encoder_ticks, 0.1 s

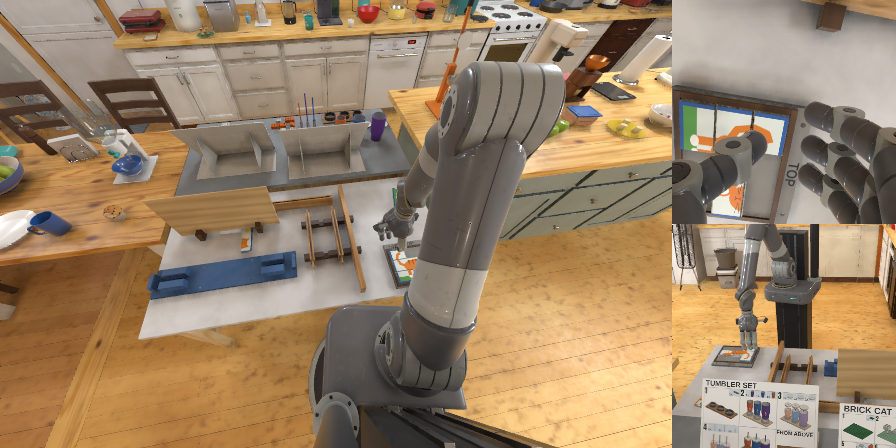R joints 4 28 -3 129 -2 26 -36, 465 -48 128, 0 0 -100, 95 31 1, 28, tips 0 -27 176, 30 25 178, 0 25 178, -30 25 178. Torso joints 782. Base. Camera 11 159 899, 56 2 -83, 3 -100 0
2095,2366,2013,3516,2021,2349,1640,28,0,-27,176,30,25,178,0,25,178,-30,25,178,782,0,0,2048

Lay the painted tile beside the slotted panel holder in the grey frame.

2012,2350,2016,3515,2006,2372,1663,29,0,-27,176,30,24,178,0,24,178,-30,25,178,782,0,0,2048
